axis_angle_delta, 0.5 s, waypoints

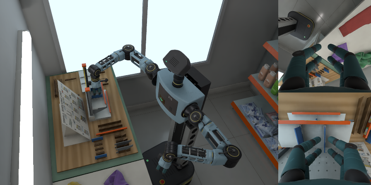R 417 -459 207, 3 0 -100, 29 96 1, 16, tips 18 -16 131, 19 16 131, -19 16 131, -19 -16 131. L 357 311 251, 7 -11 -99, 87 49 0, 15, tips 19 15 131, 19 -16 131, -19 -15 131, -19 16 131. Base. Camera 853 808 1611, -37 -58 -73, -85 52 2

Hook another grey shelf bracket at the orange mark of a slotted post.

right position: -1.9 13.9 2.2; rotation: -0.36 -0.88 0.31 3.5; gripper: 1.7; thumb: 0.0 0.1 0.1; index: 0.0 0.0 0.0; middle: 0.0 0.1 0.0; ring: 0.0 0.0 0.0
left position: 0.0 0.0 0.0; gripper: 1.5; thumb: 0.0 0.0 -0.1; index: 0.0 0.0 -0.1; middle: 0.0 -0.1 0.0; ring: 0.0 0.0 0.0
